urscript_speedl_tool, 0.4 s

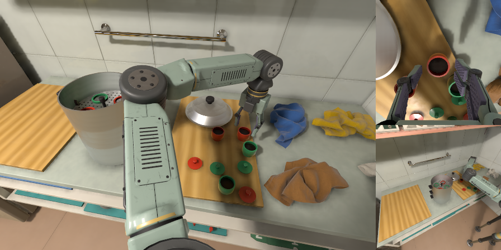R 225 477 496, 0 100 0, 79 0 -61, 64. Base. Camera 560, 0 69 72, 100 0 0

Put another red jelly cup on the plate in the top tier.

speedl(in_tool([-0.001, 0.000, 0.076, 0.00, 0.00, 0.00]), a=5)
rq_move(120)
set_base([0.000, 0.000, 0.000])
